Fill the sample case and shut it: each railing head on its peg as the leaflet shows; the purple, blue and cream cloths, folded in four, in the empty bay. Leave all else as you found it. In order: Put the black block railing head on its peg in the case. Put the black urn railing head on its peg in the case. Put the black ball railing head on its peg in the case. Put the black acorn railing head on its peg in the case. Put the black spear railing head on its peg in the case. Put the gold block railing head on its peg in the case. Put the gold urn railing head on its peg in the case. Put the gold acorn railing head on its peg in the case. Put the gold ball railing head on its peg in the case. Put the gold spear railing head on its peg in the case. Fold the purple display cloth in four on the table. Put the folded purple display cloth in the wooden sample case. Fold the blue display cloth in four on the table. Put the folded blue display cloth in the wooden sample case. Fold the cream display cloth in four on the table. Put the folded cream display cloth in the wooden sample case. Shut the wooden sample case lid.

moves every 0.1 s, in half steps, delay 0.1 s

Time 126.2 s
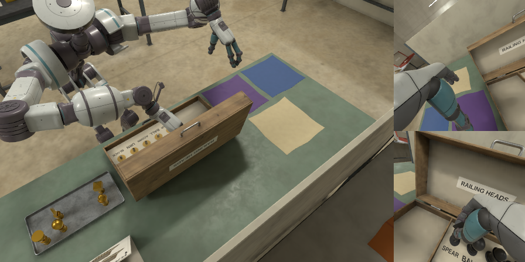C553 R474738430523595519565499424006t521545653i530572654m506572655e340665391 L525687498500600500426500567119t522514652i530370654m506370654e495699609

R496504501
hold
Rt500511497i499494498m500495498
hold
hold
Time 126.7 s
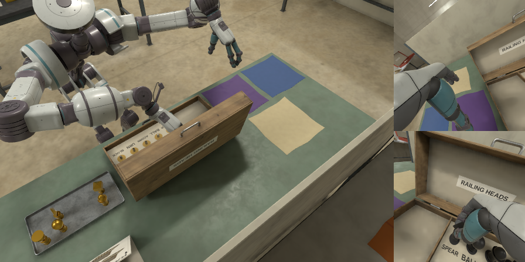C553 R473739430523596518565499424006t521545653i530572654m506572655e340665391 L525687498500600500426500567119t522514652i530370654m506370654e495699609

R502502500
R501506498
R501512498
R500514500
R500516500e503514497
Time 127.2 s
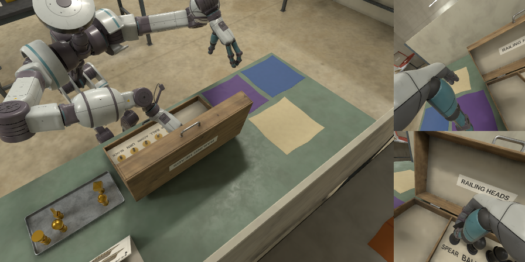C553 R473741429523596518565499424006t521545653i529572654m506572655e341666391 L525687498500600500426500567119t522514652i530370654m506370654e495699609

R500516500e501516496
R500512500t501509497e499512496
R500510500
hold
Rt501511497
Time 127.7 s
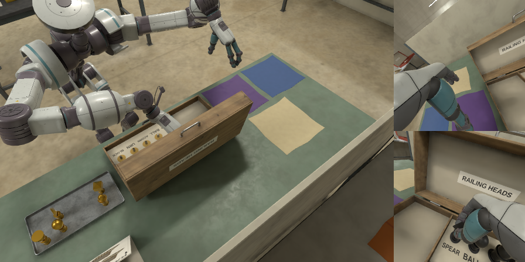C553 R473744429523596518565499424006t521545653i529572654m506571655e341669391 L525687499500600500426500567119t522514652i530370654m506370654e495699609

hold
Rt501512496
Rt500509498i500496499m500497499
Rt500503499i500499499m500499499
Rt500499500i500501500m500501500
hold
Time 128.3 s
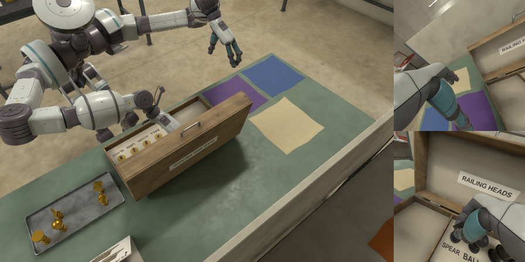C553 R473744430523596518565499424007t521544653i529572654m506571655e341669391 L525686499500600500426500567119t522514652i530370654m506370654e495699609

Rt500499500i500501500m500501500
Ri500502500m500502500
Rt500498499i500504500m500504500
Rt500494499i500506500m500507500
Rt500494499
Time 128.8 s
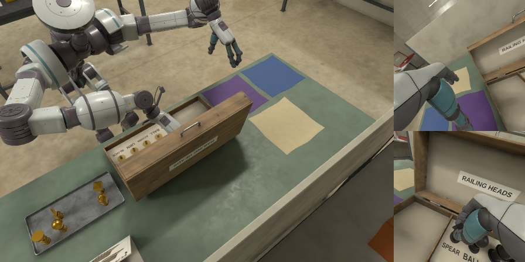C553 R473744429523596518565499424013t521541654i529574654m506574654e341669391 L525687499500600500426500567119t522514652i530370654m506370654e495699609

Ri500503501
Rt500499500
hold
Rt500501501
hold
Rt500501500
R500498500t500499500i500502500m500502500
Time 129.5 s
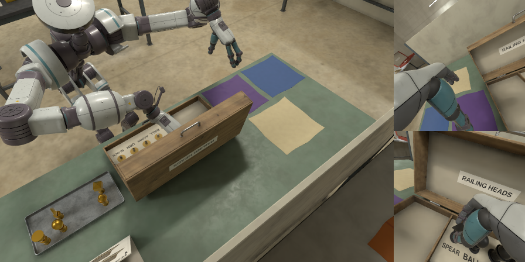C553 R473744429523596518565499424023t521536654i529579655m506579654e341669391 L525687498500600500426500567119t522514652i530370654m506370654e495699609

R500486500t500495500i500505500m500505500
R500470500t500491500i500508500m500508500
R500448500t500489500i500510500m500510500
R496432499t500491500i500509500m500509500e485466506
R481428488496494501500t500494500m500506500e463470498
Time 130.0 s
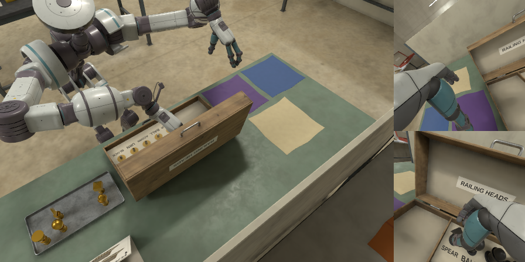C553 R474736429524595518565499424041t521527653i529589655m506589654e340665391 L525687498500600500426500567119t522514652i530370654m506370654e495699609

R459438475495486503500e440480491
R436460462495478503500
R419486451495472503500
R412500449493470504500
R414500448493470504500e388522485
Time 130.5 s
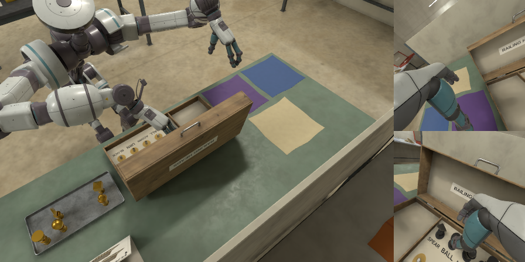C553 R458725420518597517577496437049t521523653i529593655m506593654e322661389 L525687498500600500426500568119t522514652i530370654m506370654e495699609

R414500448493470504500e393530490
R414502448493470504500e394534494
R412500447493472504500
R412500447493472504500
R412500449493470506500
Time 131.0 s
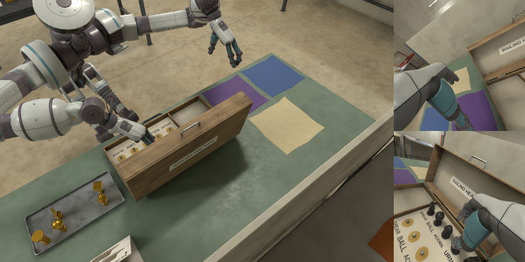C553 R434725406512598513592494460049t521523653i529593655m506593654e293668386 L525686498500600500426500568119t522514652i530370654m506370654e495699609

R414500450493470506500e418532511
R414500448493470504500e419540513
R414500446493470504500e426538515
R415500444491470506500
R417500443491470506500
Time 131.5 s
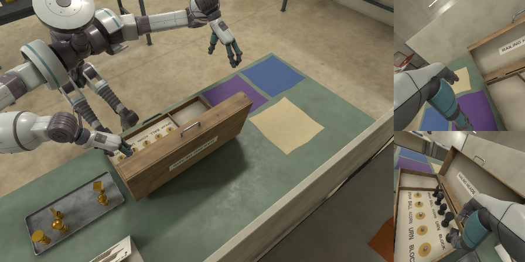C553 R411725392506600508599495488050t521523653i529593655m506593654e270677389 L525687498500600500426500568119t522514652i530370654m506370654e495699609

R422500438493470506500
R425502433493472506500
R433514431493474506500
R444528437493476506500
R466548459495484505500e492524500
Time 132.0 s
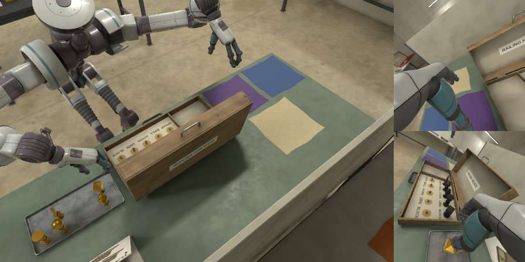C553 R390727375501600502599498515050t521523653i529593655m506593654e257683394 L525686499500600500426500568119t522514652i530370654m506370654e495699609

R488562482499494502500e498524499
R498556499
R500538502
R500518502
hold
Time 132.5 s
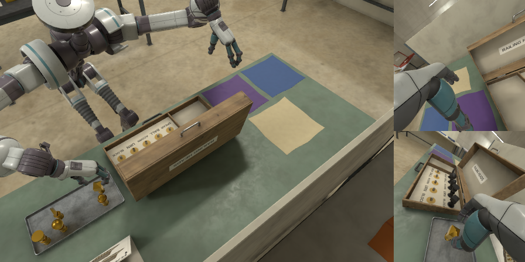C553 R387740371500600500598500519050t521523653i529593655m506593654e255688394 L525687498500600500426500567119t522514652i530370654m506370654e495698609

hold
R502506500
R502514500
R500524502
R500530502
R500532500
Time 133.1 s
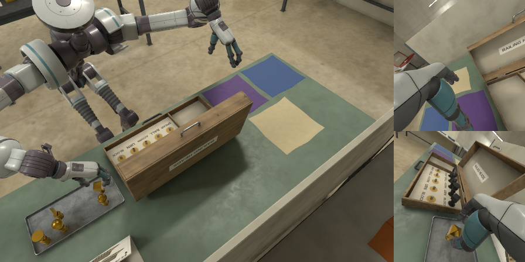C553 R388742371500600500598500519050t521523653i529593655m506593654e255688394 L525687498500600500426500567119t522514652i530370654m506370654e495698609

R500530500
R500524500
R500516500
R500508500
hold
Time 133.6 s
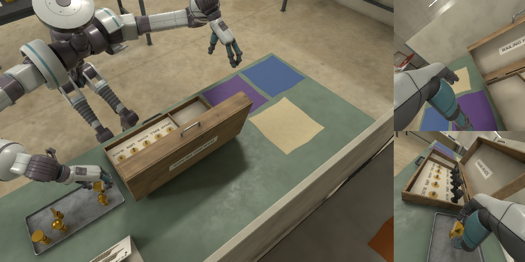C553 R388749371500600500598500519050t521523653i529593655m506593654e255689394 L525687498500600500426500567119t522514652i530370654m506370654e495698609

hold
Rt500504500i500497500m500498500
Rt500507500i500494500m500495500
Rt500507500
Rt500505500i500494500m500495500
Rt500504500i500494500m500495500
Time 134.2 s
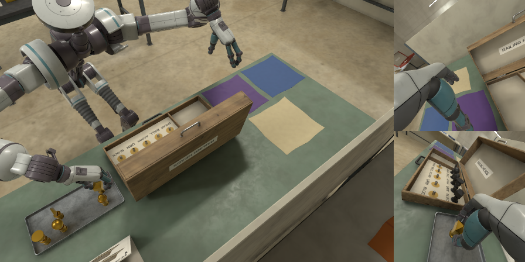C553 R388750371500600500598500519038t521529653i529587655m506589654e255689394 L525687498500600500426500567119t522514652i530370654m506370654e495698609

Rt500504500i500494500m500495500
Rt500499500i500494500m500495500
Ri500499500m500495500
Rm500495500
Rt500502500i500497500m500499500
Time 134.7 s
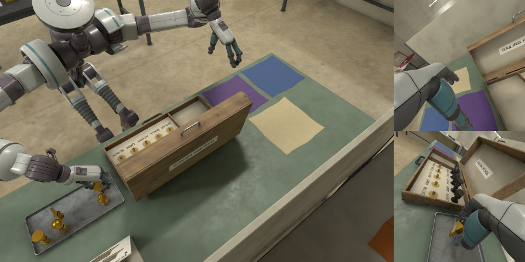C553 R388750371500600500598500519032t521529654i529582655m506582655e255689394 L525687499500600500426500567119t522514652i530370654m506370654e495698609

Rt501508498i500494498m500499499
Rt501514498i500491498m500498499
Rt501517496i500489497m500496498
hold
Ri500489497m500495498
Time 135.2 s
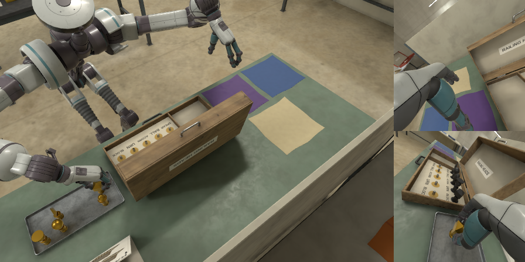C553 R388750371500600500598500519029t521531653i530580655m506581654e255689394 L525687498500600500426500567119t522514652i530370654m506370654e495698609

hold
hold
R500486500
R500468500
R500444500
R500426502
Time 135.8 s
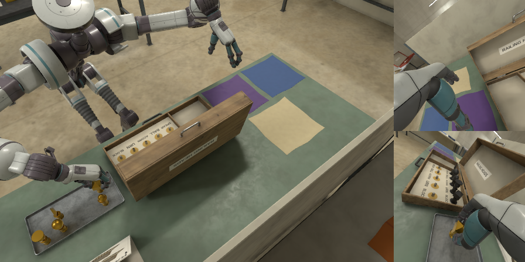C553 R388746371500600500598500519029t521531653i530580655m505581654e255689394 L525687498500600500426500567119t522514652i530370654m506370654e495698609

R500410502
R503402505e508482498
R512408524500506500500
R521424546500512502500
R529452571500518500500
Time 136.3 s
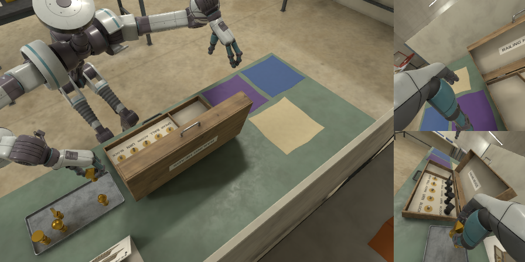C553 R389723375500600500599500516029t521531653i530580655m505581654e256684394 L525687498500600500426500567119t522514652i530370654m506370654e495699609

R535480588500522500500
R538496594500522500500
R542498593500522500500e522486491
R540502593500524500500
R537510590500522498500
